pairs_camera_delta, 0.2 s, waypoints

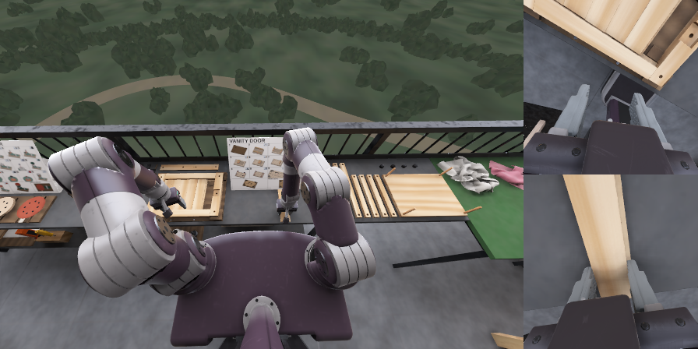R 120 200 924, 0 52 85, 100 -2 1, 44. L -369 143 752, 1 54 84, 93 -31 19, 57. Base. Camera 905, 0 -53 -85

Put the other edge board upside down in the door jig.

R: position x=+0 y=-1 z=-3 rotation rx=-0.1 ry=-0.1 rz=+0.1 grip=-10 | L: position x=+2 y=-3 z=+2 rotation rx=+0.5 ry=-0.1 rz=+0.7 | base forward=+0 left=+0 turn_left=+0.0
